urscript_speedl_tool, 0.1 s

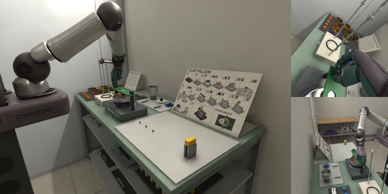R -216 214 1075, 0 100 0, -38 0 93, 22, tips 15 28 126, 24 64 127, 6 65 127, -10 40 66, -22 39 59. Base. Camera 382, -1 28 96, 100 5 0

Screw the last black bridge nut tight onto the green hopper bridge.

speedl(in_tool([0.000, 0.000, 0.000, 0.00, 0.00, 0.13]), a=5)
rq_move(242)
set_thumb([0.010, 0.065, -0.029])
set_index([-0.005, -0.036, -0.015])
set_middle([-0.005, -0.034, -0.016])
set_ring([0.000, 0.000, -0.010])
set_little([0.000, 0.000, -0.010])
set_base([0.000, 0.000, 0.00])
